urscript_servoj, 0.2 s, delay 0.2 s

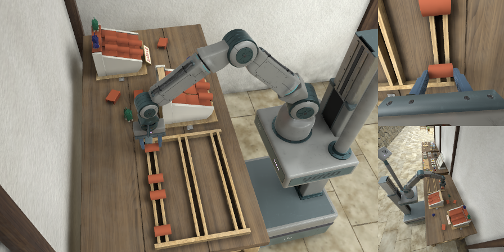R joints 11 40 17 84 -12 58 101, 644 -7 53, 0 0 -100, 100 -5 0, 53. Torso joints 409. Base. Camera 690 795 1169, -14 -60 -79, -97 23 1
servoj([0.1997, 0.6926, 0.2897, 1.4623, -0.2165, 1.0133, 1.7613])
rq_move(131)
set_torso([0.409])
set_base([0.000, 0.000, 0.0000])

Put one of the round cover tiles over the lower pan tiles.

servoj([0.2442, 0.5586, 0.2977, 1.4650, -0.1706, 1.1113, 1.7018])
rq_move(157)
set_base([0.000, 0.000, -0.0003])
